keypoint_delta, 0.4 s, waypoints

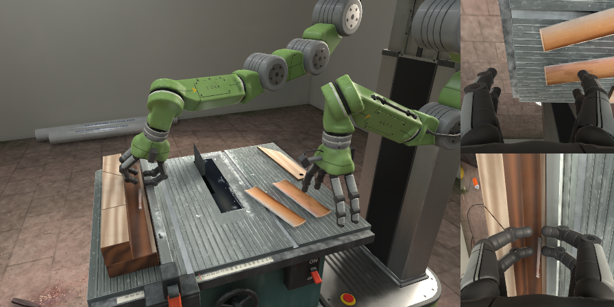R -248 431 754, -40 91 12, 89 35 30, 12, tips 18 -14 131, 18 14 131, -18 14 131, -18 -14 131. L 226 436 649, 0 100 0, -32 0 95, 126, tips 18 74 147, 18 -74 147, -18 -74 147, -18 74 147. Camera 495, -1 43 90, 100 1 0

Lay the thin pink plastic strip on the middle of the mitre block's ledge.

R526440492489496496510504503t500494500i500506500m500506500r500494500 L500500500500500500500500500
